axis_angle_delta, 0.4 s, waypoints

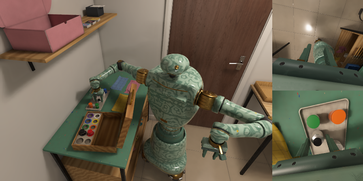R 296 -592 826, -2 0 -100, 51 -86 -1, 50. L 344 369 947, 0 0 -100, 36 -93 0, 41. Base. Camera 944 355 1750, -63 -50 -60, -61 79 -2

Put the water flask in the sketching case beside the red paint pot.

right position: -0.1 -0.1 -0.3; rotation: -0.05 -0.92 -0.39 0.1
left position: 0.0 0.0 0.0
base: 0.0 0.0 0.0
